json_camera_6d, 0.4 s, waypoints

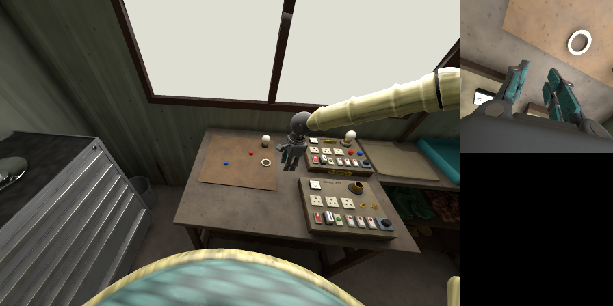R 274 52 804, 0 71 71, -4 -71 70, 38. Base. Camera 691, 0 -71 -71
{"arm": {"position": [0.274, 0.052, 0.804], "rotation": [-0.999, 0.027, -0.023, -0.035, -0.708, 0.705], "gripper": 0.038}, "base": [0.000, 0.000, 0.000]}

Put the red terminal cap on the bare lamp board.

{"arm": {"position": [0.188, 0.005, 0.866], "rotation": [-0.751, 0.468, -0.466, -0.660, -0.537, 0.525], "gripper": 0.038}, "base": [0.000, 0.000, 0.000]}
